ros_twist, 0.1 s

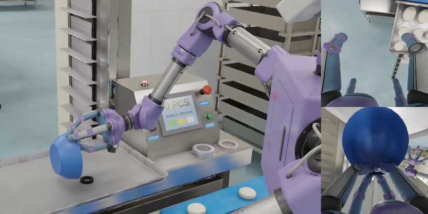R 676 -365 174, 81 57 -13, -46 75 47, 2, tips 0 -11 177, 10 -1 177, -1 11 178, -12 0 177. L 736 258 12, 0 0 -100, 0 -100 0, 195, tips 0 110 179, 110 0 179, 0 -110 179, -110 0 179. Camera 302 935 766, 7 -94 -33, -99 -9 5

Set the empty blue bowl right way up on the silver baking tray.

right_twist: {linear: {x: -0.005, y: 0.000, z: -0.006}, angular: {x: -0.66, y: 0.03, z: 0.29}}
right_gripper: {position: 0.000}
right_thumb: {thumb_x: 0.000, thumb_y: 0.000, thumb_z: 0.000}
right_index: {index_x: 0.000, index_y: 0.000, index_z: 0.000}
right_middle: {middle_x: 0.000, middle_y: 0.000, middle_z: 0.000}
right_ring: {ring_x: 0.000, ring_y: 0.000, ring_z: 0.000}
left_twist: {linear: {x: 0.000, y: 0.000, z: 0.000}, angular: {x: 0.00, y: 0.00, z: 0.00}}
left_gripper: {position: 0.195}
left_thumb: {thumb_x: 0.000, thumb_y: 0.000, thumb_z: 0.000}
left_index: {index_x: 0.000, index_y: 0.000, index_z: 0.000}
left_middle: {middle_x: 0.000, middle_y: 0.000, middle_z: 0.000}
left_ring: {ring_x: 0.000, ring_y: 0.000, ring_z: 0.000}
